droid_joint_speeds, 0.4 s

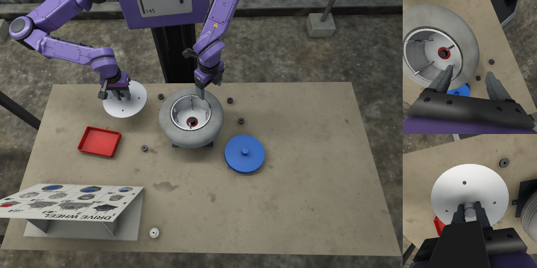R joints 58 65 113 131 -65 -115 -72, 380 -212 127, 1 0 -100, 13 99 1, 27. L joints 151 9 26 115 -15 -52 92, 437 127 196, 0 0 -100, -61 79 0, 76. Torso joints 730. Base. Camera 968 67 957, -42 1 -91, 11 99 -3

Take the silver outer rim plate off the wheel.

[-0.36, 0.69, -0.14, 0.10, -0.56, 0.85, -0.79, 0.82, 0.00, 0.00, 0.00, 0.00, 0.00, 0.00, 0.00, 0.20, 0.000, 0.000, 0.000, 0.000]
